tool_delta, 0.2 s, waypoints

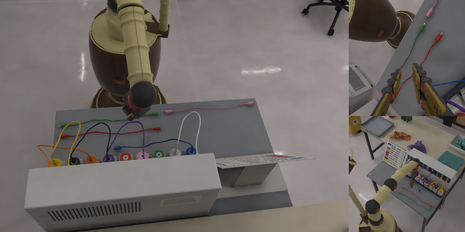R -92 1014 710, -21 89 40, 64 43 -63, 27. Base. Camera 1904, 7 82 57, 100 -8 0

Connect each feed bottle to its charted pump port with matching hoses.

R423499528438547572500 B501499500
